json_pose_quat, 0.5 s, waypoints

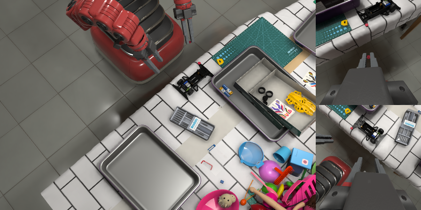R 538 -303 836, 34 25 -90, 55 -84 -2, 38. L 507 -100 752, 58 -26 -77, -42 -91 0, 10. Camera 965 -678 1861, -28 24 -93, 68 73 -2
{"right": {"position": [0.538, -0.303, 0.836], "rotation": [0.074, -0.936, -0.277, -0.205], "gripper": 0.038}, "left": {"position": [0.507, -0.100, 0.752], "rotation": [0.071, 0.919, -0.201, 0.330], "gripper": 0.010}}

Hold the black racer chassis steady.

{"right": {"position": [0.612, -0.246, 0.815], "rotation": [0.117, -0.890, -0.337, -0.283]}, "left": {"position": [0.602, -0.141, 0.820], "rotation": [0.021, 0.894, -0.043, 0.447], "gripper": 0.007}}
